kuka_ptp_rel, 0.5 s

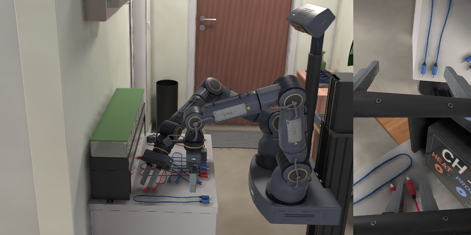R joints -16 66 34 67 -52 31 3, 602 215 29, 38 58 -72, 84 -55 0, 24. L joints 4 13 -5 92 -20 74 -4, 434 339 114, 0 0 -100, 0 -100 0, 110. Torso joints 347. Base. Camera 471 1699 858, 1 -93 -36, -100 -2 1

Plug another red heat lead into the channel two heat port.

R: PTP_REL {A1 0.07, A2 0.76, A3 -0.91, A4 0.53, A5 -0.47, A6 -1.52, A7 0.47}
